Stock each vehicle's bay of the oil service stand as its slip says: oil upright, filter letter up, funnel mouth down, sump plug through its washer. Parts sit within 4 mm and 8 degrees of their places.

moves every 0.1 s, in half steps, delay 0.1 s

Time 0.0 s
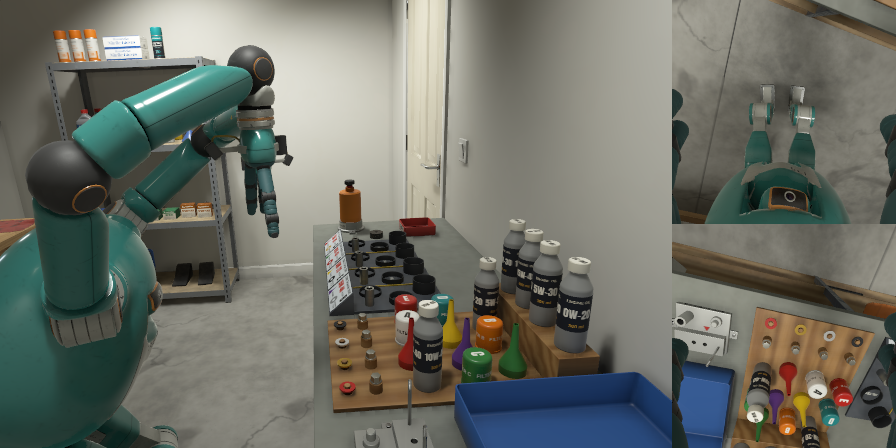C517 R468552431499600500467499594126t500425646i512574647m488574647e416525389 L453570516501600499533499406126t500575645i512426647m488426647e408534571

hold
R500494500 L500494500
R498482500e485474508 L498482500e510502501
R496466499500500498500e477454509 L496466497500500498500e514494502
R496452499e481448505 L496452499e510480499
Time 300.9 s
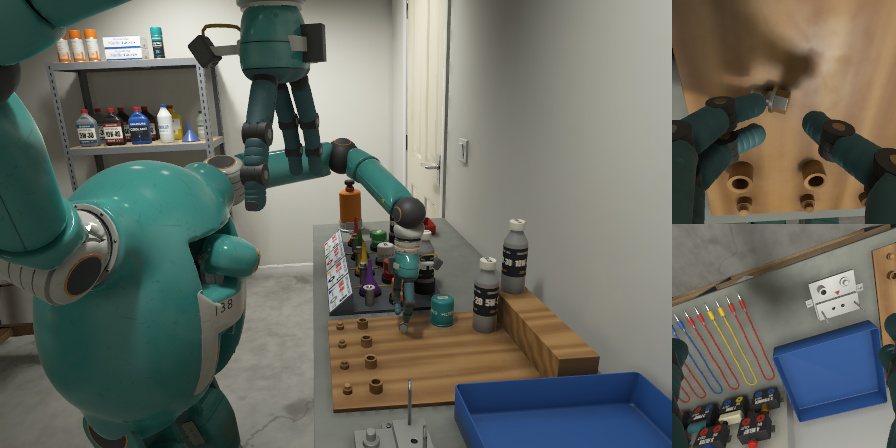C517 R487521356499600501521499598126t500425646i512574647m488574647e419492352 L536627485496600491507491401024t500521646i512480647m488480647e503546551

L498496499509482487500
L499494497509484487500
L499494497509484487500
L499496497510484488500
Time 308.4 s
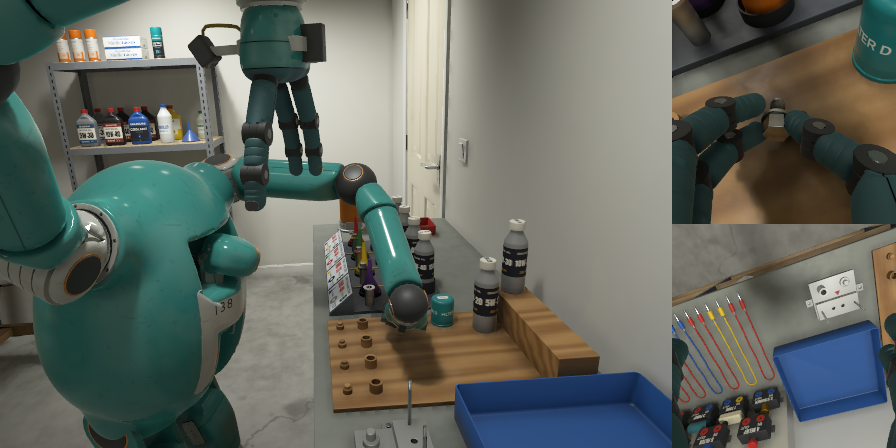C517 R487521356499600501521499598126t500425646i512574647m488574647e419491352 L535632484507561579594522474011t500509646i512480647m488481649e510552493

L500488500
L500492500
hold
hold
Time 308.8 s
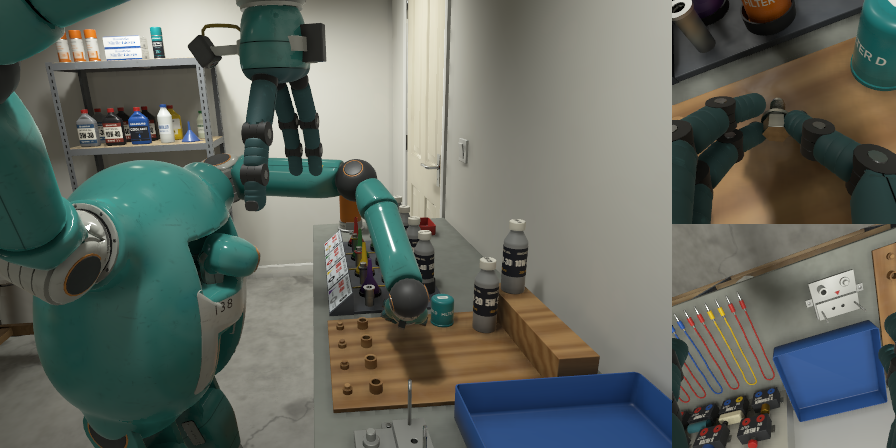C517 R487521356499600501521499598126t500425646i512574647m488574647e419491352 L535630484507561579594522474011t500509646i512480647m488481649e510551494

hold
L501490503496500500500
L498480506491500499500
L499476509484498502500
L498476511479498503500
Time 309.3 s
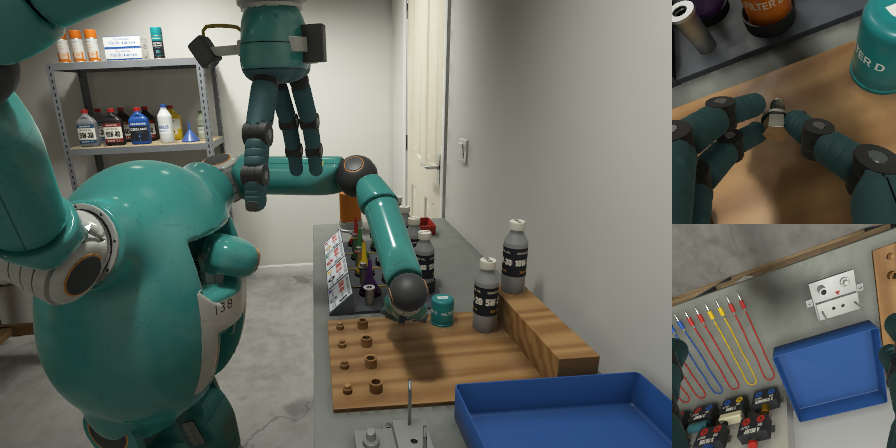C517 R487521356499600501521499598126t500425646i512574647m488574647e419491352 L535628484508563577594521473011t500509646i512480647m488481649e510548496

L497474515476498504500
L497474515476498504500
L496476517475496505500
L495476518475496505500
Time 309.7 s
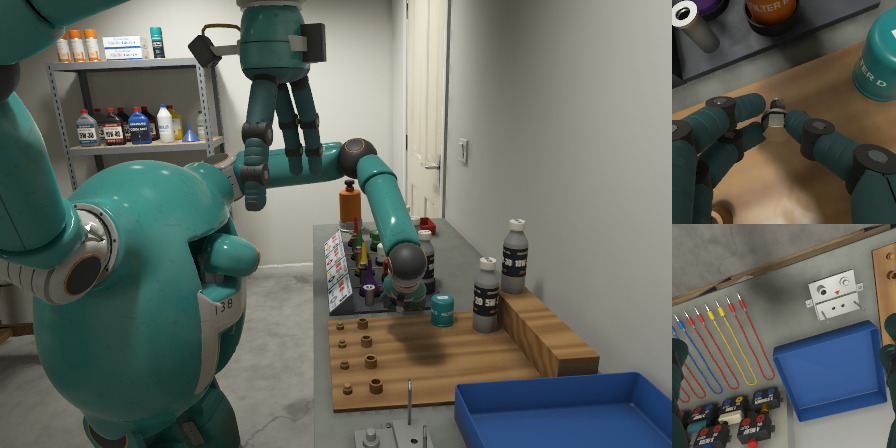C517 R487521356499600501521499598126t500425646i512574647m488574647e419491352 L535623487505575565594519471011t500509646i512480647m488481649e511540508

L496478521475498503500
L494480520475498503500
L493482522475498505500
L494482524475498505500
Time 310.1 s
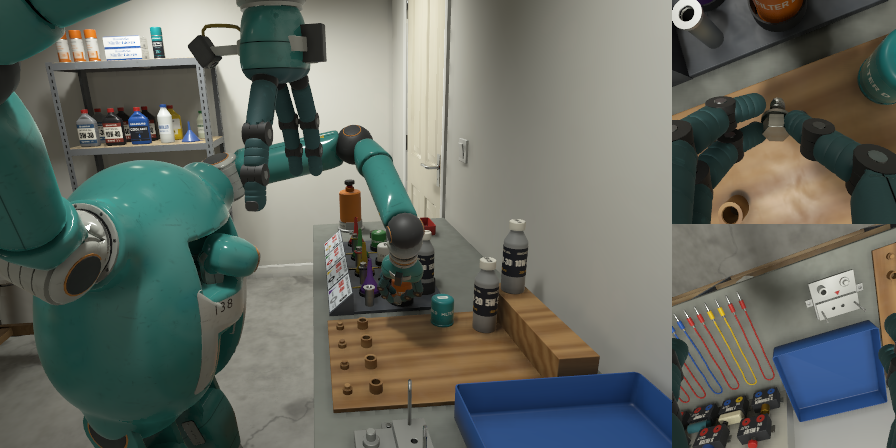C517 R487521356499600501521499598126t500425646i512574647m488574647e419491352 L533618491502588548594515469011t500509646i512480647m488481649e509533527

L493486526475498505500
L493488526473498504500
L492490528475498503500
L492490528476498504500
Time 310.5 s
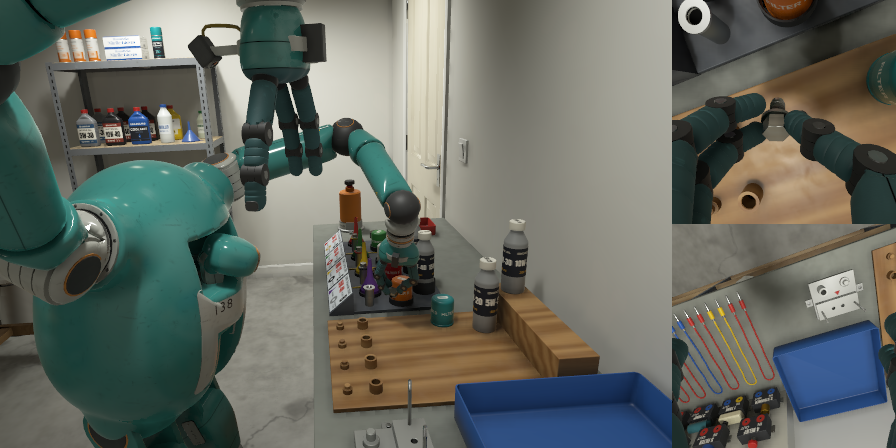C517 R487521356499600501521499598126t500425646i512574647m488574647e419491352 L531615496498595530594512468011t500509646i512480647m488481649e504531543

L492492528475498505500
L492494528475496505500e465494561
L492496528476496504500
L492494528475498503500
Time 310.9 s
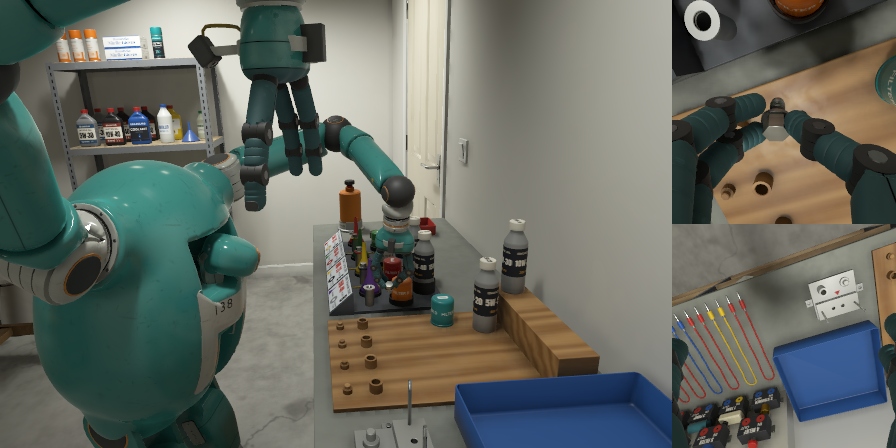C517 R487521356499600501521499598126t500425646i512574647m488574647e419491352 L530614501495599514594509467011t500509646i512480647m488481649e498530553

L492496528473498504500
L490498530473498504500
L492498528476498504500
L492498528476498504500
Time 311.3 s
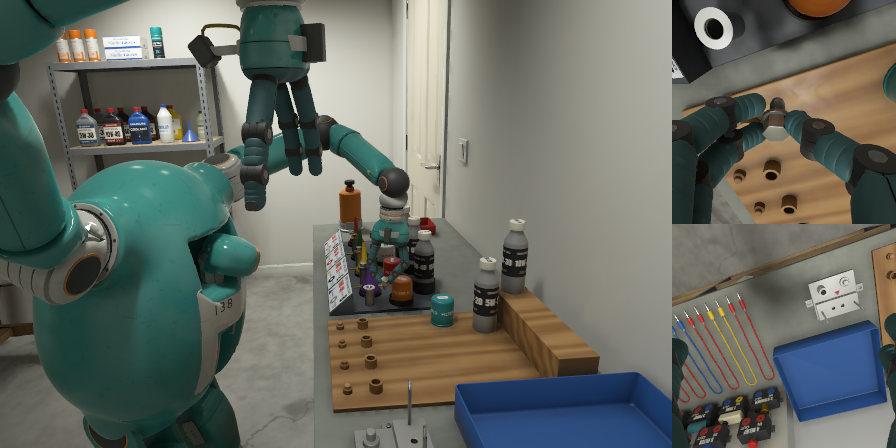C517 R487521356499600501521499598126t500425646i512574647m488574647e419491352 L528613506493600495594505468011t500509646i512480647m488481649e490531565

L492498528473498504500
L490498530473498504500
L487498532476498504500
L484500535482498502500
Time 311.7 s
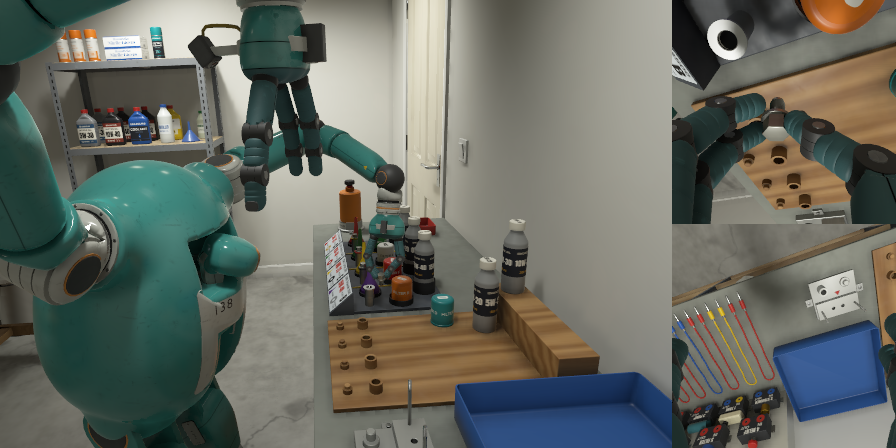C517 R487521356499600501521499598126t500425646i512574647m488574647e419491352 L525612512490596474595501468011t500509646i512480647m488481649e478533576

L477506542489500502500
L473512549
L477520540
L485522526
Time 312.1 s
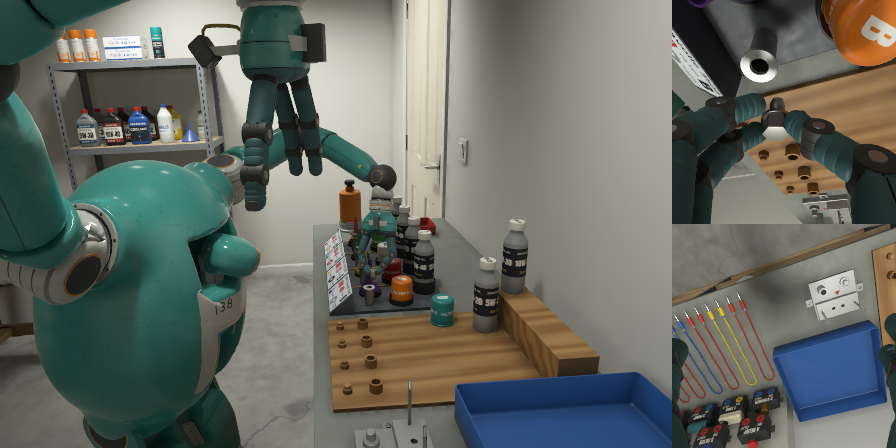C517 R487521356499600501521499598126t500425646i512574647m488574647e419491352 L521614520489594468595500469011t500509646i512480647m488481649e472533581

L492516512
hold
L500500500
hold
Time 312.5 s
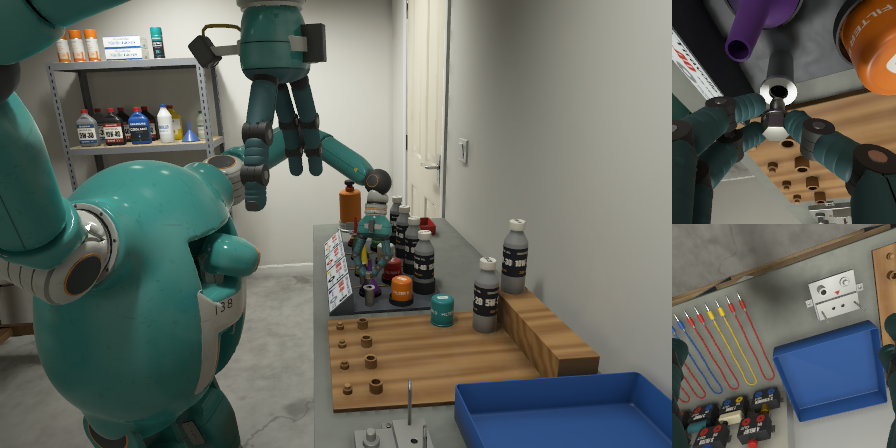C517 R487521356499600501521499598126t500425646i512574647m488574647e419491352 L519617524489594468595500469011t500509645i512480647m488481649e470533582

hold
L502506501497500501500
L502512501
L502514501497500501500
L500512500
L500510500
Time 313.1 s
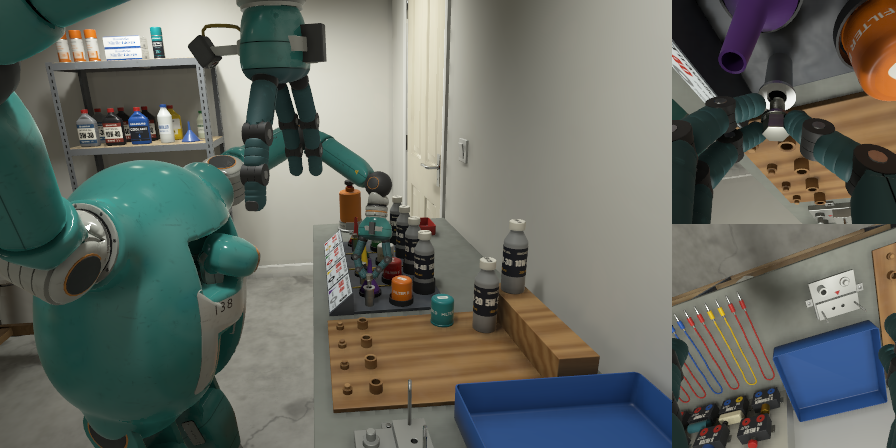C517 R487521356499600501521499598126t500425646i512574647m488574647e419491352 L520619524489594466595500469011t500509645i512480647m488481649e470534582

L500510500
L500512500
L500512500
L500512500
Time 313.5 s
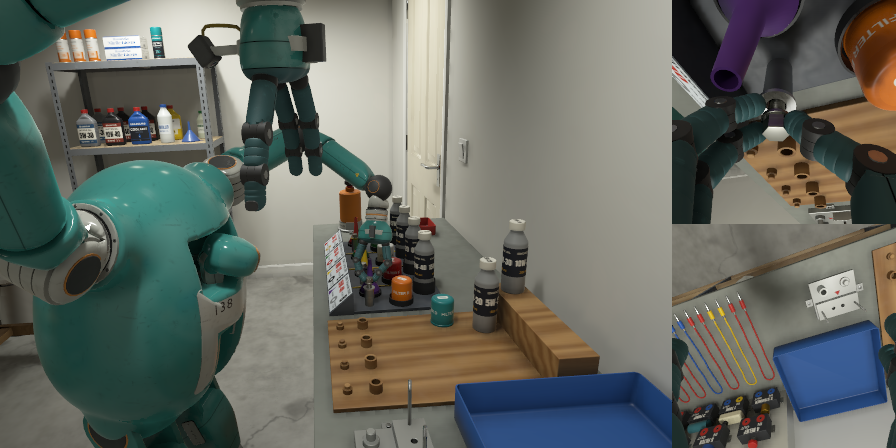C517 R487521356499600501521499598126t500425646i512574647m488574647e419491352 L520621524489593466595500469011t500509645i512480647m488481649e471535582

L500510500
L500506500
hold
hold
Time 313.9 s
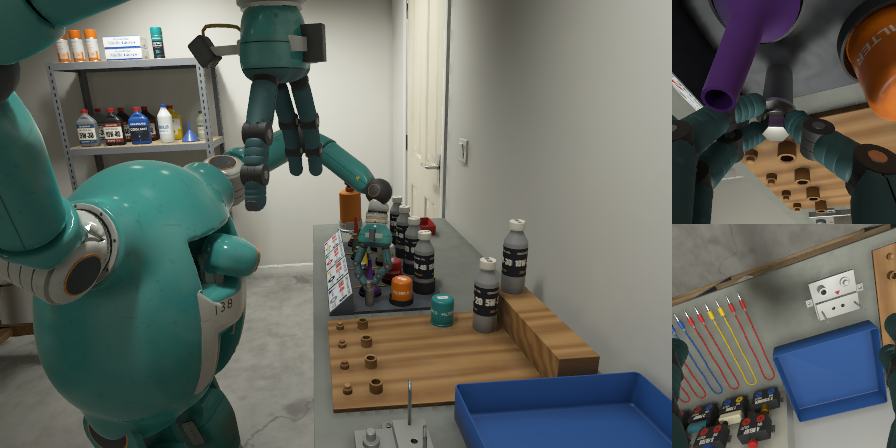C517 R487521356499600501521499598126t500425646i512574647m488574647e419491352 L520623524489593466595500468011t500508645i512480647m488481649e471535581

L498500499t500501500m500504499
L498500499506500499500t500501500m500501500
L498498496514500497500t500501500i500498500m500498500
L497498493521500497500t500502500i500497500m500497500
L498498492527500496500t500503500i500495500m500496500
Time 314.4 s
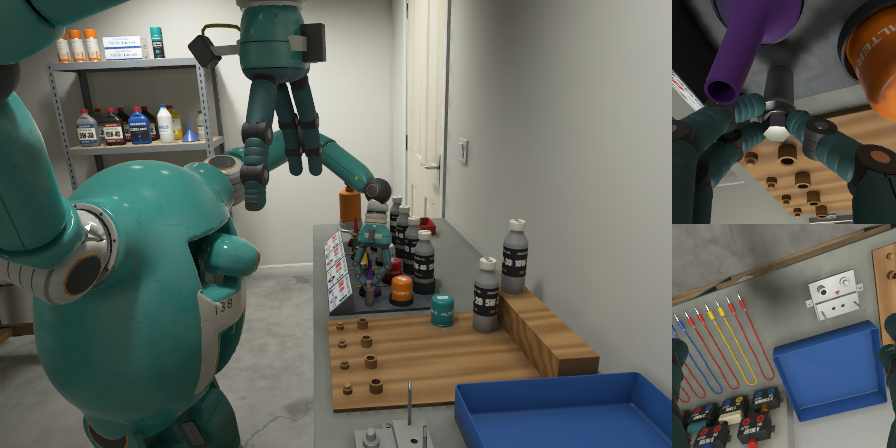C517 R487521356499600501521499598126t500425646i512574647m488574647e419491352 L519623524490595470595500469013t500510646i512480647m488480650e472535581

L498498492529500495500t500511500i500493500m500495499e527490480
L495498492528500494500t500509500i500497500m500499498
L497498493525500495500i500501500m500501498
L499498494520500494500i500504500m500503498
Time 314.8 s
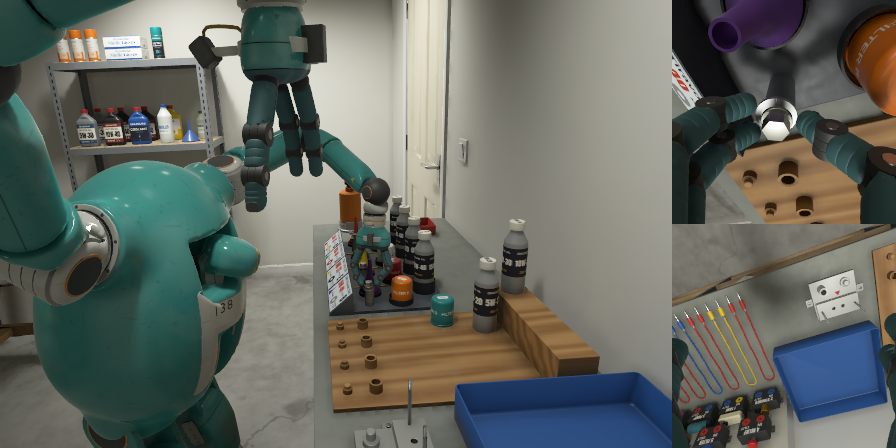C517 R487522356499600501521499598126t500425646i512574647m488574647e419492352 L519623522493599490595504469026t500519646i512474647m488476649e477533577

L498500496514500497500i500506500
L498500499507500500500
Lm500501500
hold
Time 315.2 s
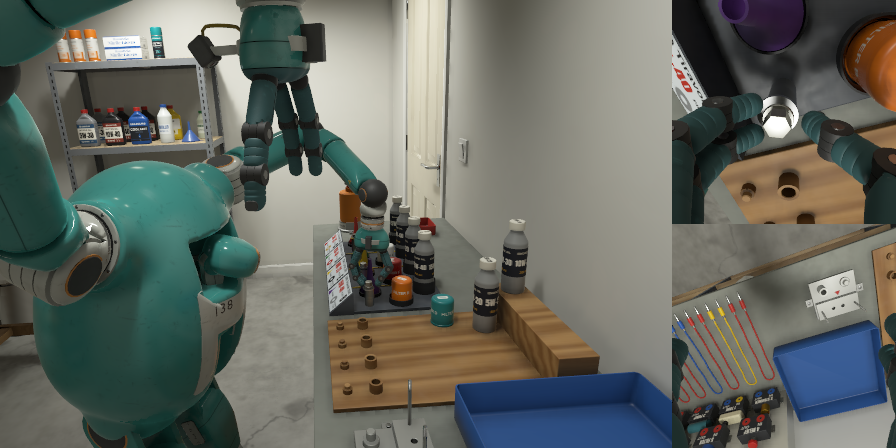C517 R487521356499600501521499598126t500425646i512574647m488574647e419492352 L518623522496600501595505470024t500521646i512479647m488479647e480533575

hold
L498502499t500494500i500505500m500506500
hold
L498502499t500494500i500505500m500506500
Lt500494500i500505500m500506500
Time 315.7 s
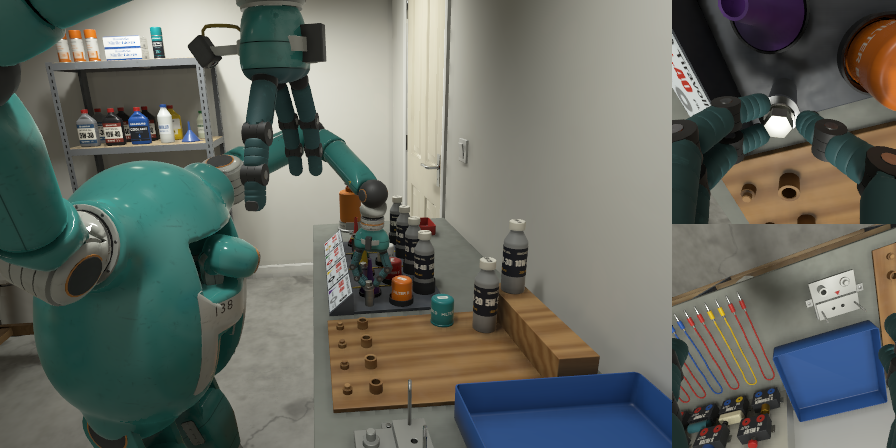C517 R487521356499600501521499598126t500425646i512574647m488574647e419492352 L518623522495600501595505470015t500516646i512484647m488484647e480533575

Lt500496500i500505500m500506500
Lt500500499i500505500m500501499
Lt500497499i500501500m500503499
L500506500t500493498i500502499m500506498
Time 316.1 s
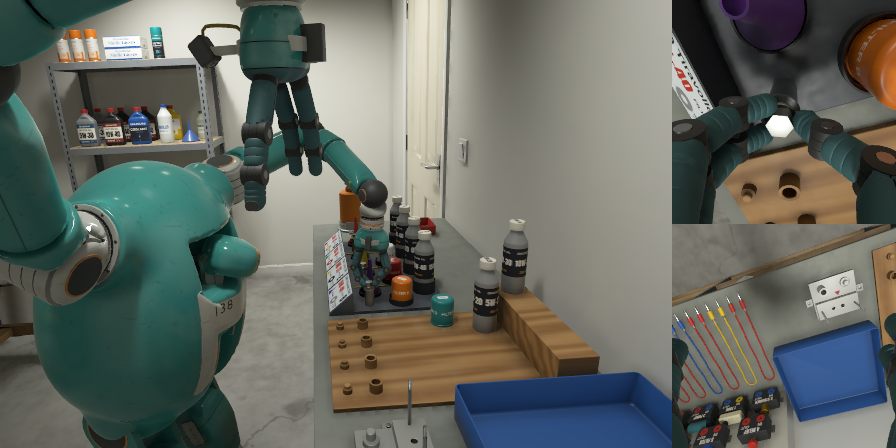C517 R487521356499600501521499598126t500425646i512574647m488574647e419492352 L518623522495600501595505470011t500515646i512488647m488486647e480533575

L500508500t500489496i500504498m500508497
L498510499i500505498m500509497
L499512502t500490496i500506498m500510497
L499514502
